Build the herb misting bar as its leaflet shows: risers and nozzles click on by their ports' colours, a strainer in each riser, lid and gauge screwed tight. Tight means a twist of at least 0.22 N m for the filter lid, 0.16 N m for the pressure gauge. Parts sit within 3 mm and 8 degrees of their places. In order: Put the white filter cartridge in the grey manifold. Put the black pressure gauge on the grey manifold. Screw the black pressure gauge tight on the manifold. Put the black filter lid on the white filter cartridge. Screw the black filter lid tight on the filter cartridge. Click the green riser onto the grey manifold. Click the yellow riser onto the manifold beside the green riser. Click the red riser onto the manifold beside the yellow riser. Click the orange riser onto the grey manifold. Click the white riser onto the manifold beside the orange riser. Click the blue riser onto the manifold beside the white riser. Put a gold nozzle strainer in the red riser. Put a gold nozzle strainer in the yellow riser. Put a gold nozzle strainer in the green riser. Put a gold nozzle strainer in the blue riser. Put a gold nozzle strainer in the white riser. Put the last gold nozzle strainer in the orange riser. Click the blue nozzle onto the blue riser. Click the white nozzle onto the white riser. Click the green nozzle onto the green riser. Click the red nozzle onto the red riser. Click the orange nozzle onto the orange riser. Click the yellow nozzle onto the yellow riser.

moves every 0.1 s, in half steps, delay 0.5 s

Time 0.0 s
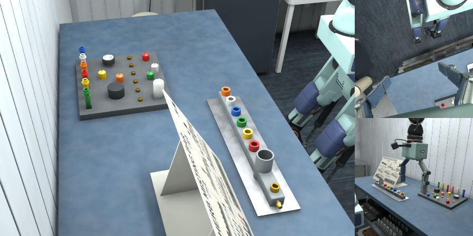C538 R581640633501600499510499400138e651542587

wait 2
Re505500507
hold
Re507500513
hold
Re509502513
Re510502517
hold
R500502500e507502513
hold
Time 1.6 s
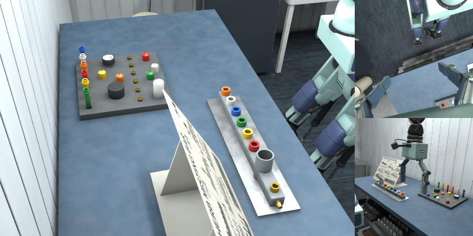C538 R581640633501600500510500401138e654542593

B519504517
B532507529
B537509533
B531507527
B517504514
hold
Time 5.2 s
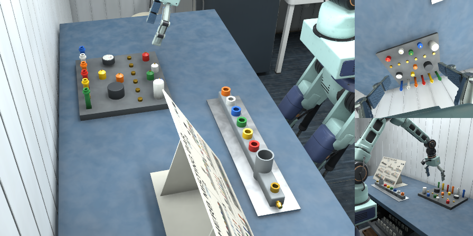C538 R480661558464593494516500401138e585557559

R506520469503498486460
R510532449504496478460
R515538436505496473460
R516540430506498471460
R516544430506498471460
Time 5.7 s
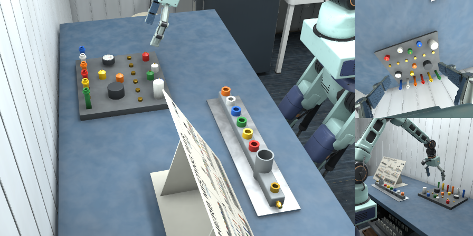C538 R480661558464593494516500401138e584558558

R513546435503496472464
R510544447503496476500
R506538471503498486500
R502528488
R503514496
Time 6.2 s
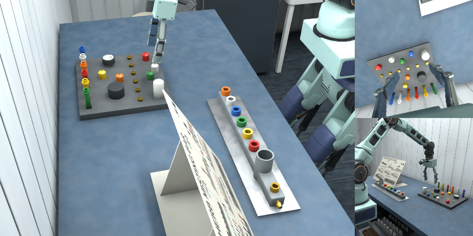C538 R484671540489599499519501402073e574570548

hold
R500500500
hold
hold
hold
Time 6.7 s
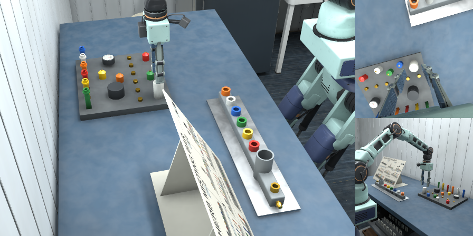C538 R485680533501600501521500402052e567579544

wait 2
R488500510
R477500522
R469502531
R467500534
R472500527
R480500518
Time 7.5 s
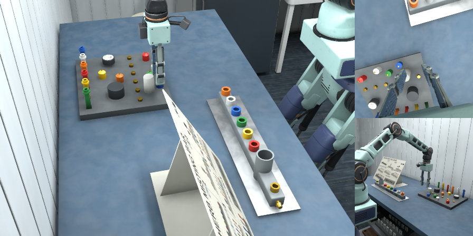C538 R485680533500600500521500402052e567579545

R490500508
hold
hold
hold
R502514500
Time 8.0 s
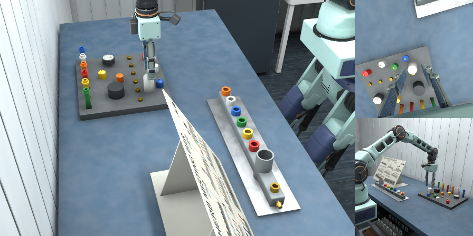C538 R477680540501600500521500402052e561584549

R502528498498500500500
R502530498
R500522500500500500500
hold
R500504500
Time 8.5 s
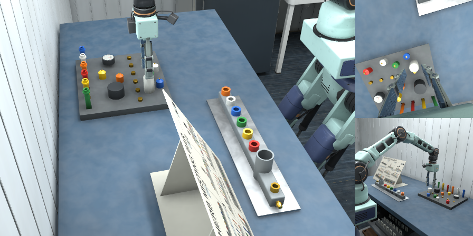C538 R477681541500600500521500402052e561585549

R500500500500500500479
hold
hold
hold
R500500500500500500496
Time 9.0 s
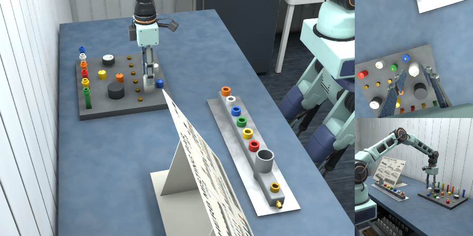C538 R477686541501600500520499402052e560586549

hold
hold
R503480496
R511460488
R534458460e533468476
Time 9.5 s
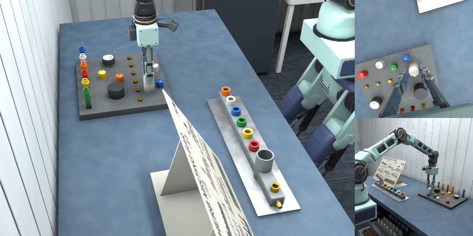C538 R477686541501600500520499402033e560586549

R556470432e549462461
R570476414
R577480407
R580482406
R578482405
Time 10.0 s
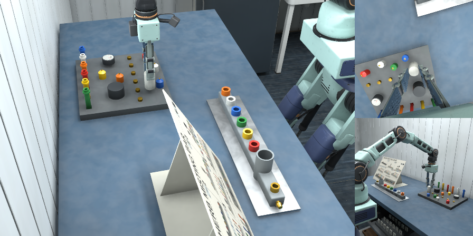C538 R480680537501600499521499402033e564582547

R578480403
R580480404498502498500
R580482404
R580482404
R580482404e549494467
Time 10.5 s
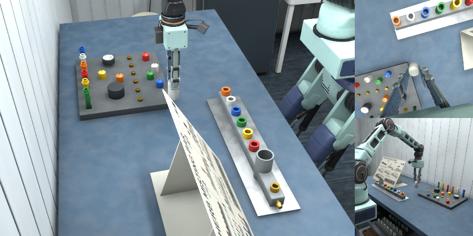C538 R501674512500600500521500402033e580572536

R581480402
R578482403
R578482405
R580480404498500500500
R578482405
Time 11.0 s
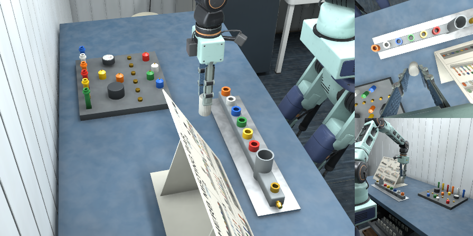C538 R525668483501600500520500402033e594568528

R570488414
R559494430
R537508456
R516522481
R501520494
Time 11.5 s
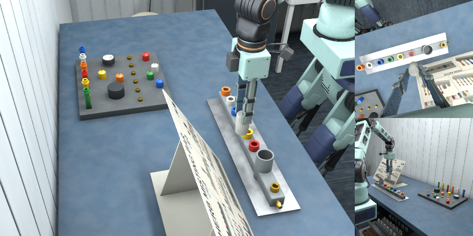C538 R547663457501600500520500402033e604569520

hold
hold
hold
hold
hold
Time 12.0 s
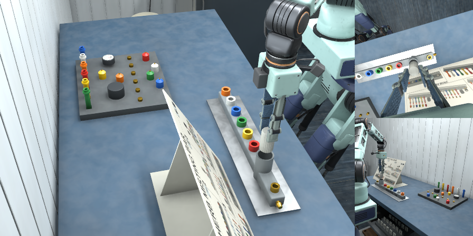C538 R554666449501600500520499402033e607573515

hold
R502506502
R502514502
R502518500
R502518500
R502522500
R500526500
R498532500e502512488
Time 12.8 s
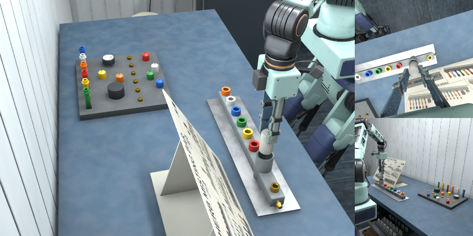C538 R554668449501600500520499402033e607573515

R498536500
R500536500
R500532500
R500518500
hold
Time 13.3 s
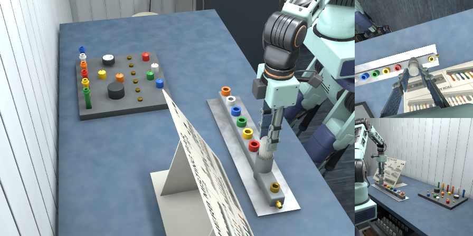C538 R554674449501600500520500402033e607575514

hold
R502500500500500500511
hold
hold
hold
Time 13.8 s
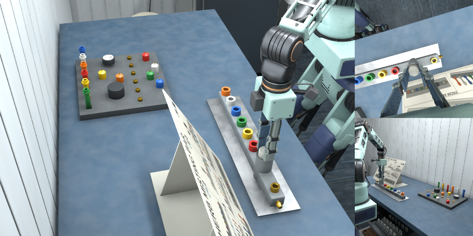C538 R554681449501600499520499402033e606577512

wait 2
R495478503
R489460512
R470460539500500502500
R448474565499500504516
R430490584499500506500
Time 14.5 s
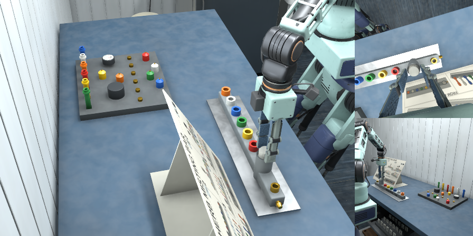C538 R554681449501600500519499402044e607577512

R424502595498500508500
R421508599498500508500
R419508598500500508500
R420508596500500508500e476490528
R422508597500500508500
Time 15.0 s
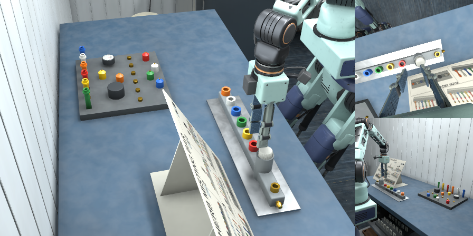C538 R544673462498600499520499402044e604570520

R422506597498500508500
R421506599498500508500
R421508599500500508500
R422508597500500508500
R422508597500500508500
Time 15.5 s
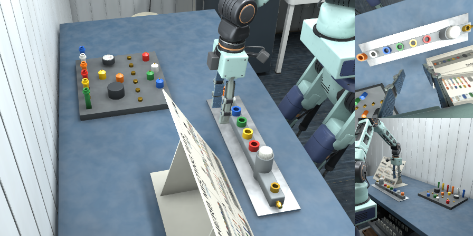C538 R524675486491600497520499402060e597565529

R421508599498500508500
R422506597498500508500
R422506595500500508500
R422506597500500510500e457518534
R422508597498500510500
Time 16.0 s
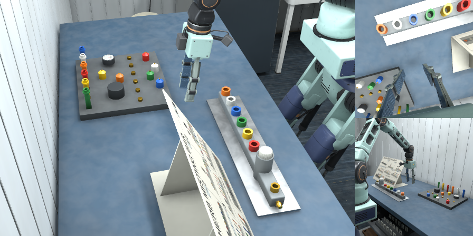C538 R503677513484599496520499402060e586565539

R422506597498500508500
R424508597498500508500
R422508597500500508500
R422506597500500510500
R422506595498500510500
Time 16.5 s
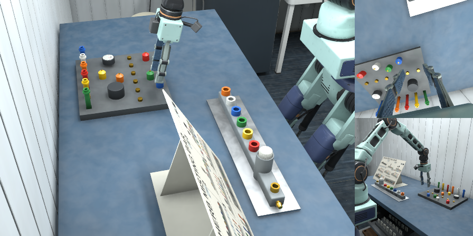C538 R481679539477597495521499402060e573570550

R424508595498500510500
R430510584498500508500
R442514568499500506500
R460520539
R477524514
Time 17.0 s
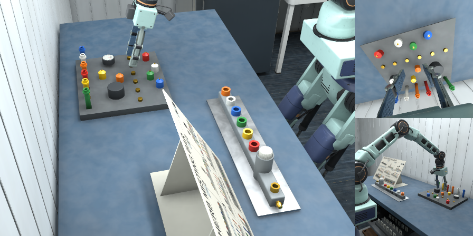C538 R459681566471595493521500402060e559580565

R490516500
R496506499502502502500
R500500500
hold
hold
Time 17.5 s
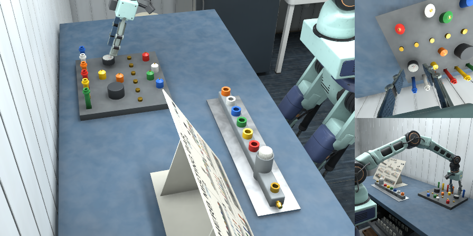C538 R444686584467594492521499402060e550593576

hold
hold
hold
R492516498
R487530495498500500500
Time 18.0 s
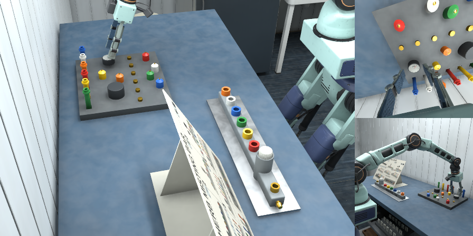C538 R443687584466594493520500402060e550593575

R487534495
R490524498
R496514499
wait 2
R500500500500500500479
hold
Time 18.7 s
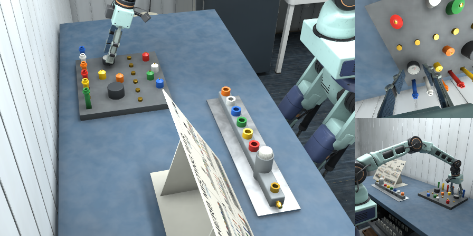C538 R441693583466594492520499402060e547600576

hold
hold
hold
hold
R500500500500500500495
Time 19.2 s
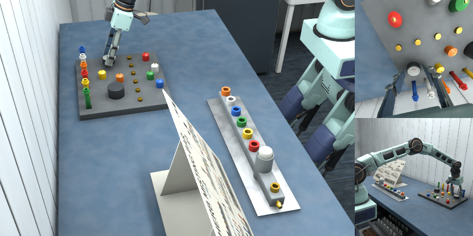C538 R440694583466594492520499402054e547600576

hold
hold
R500478498
R505456493
R527448467
R548458432e541426447
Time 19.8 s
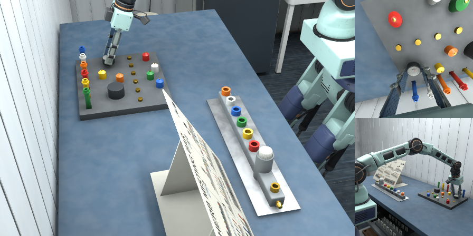C538 R440694583466594492520499402042e547600576

R565470409
R573480398
R577486397
R578486395
R576486395
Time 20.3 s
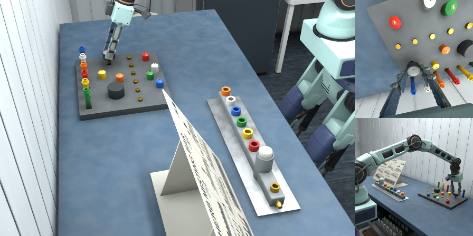C538 R444686578466594492520499402042e552589571

R576486395
R576486395
R576484393
R575484397e564480445
R575486397
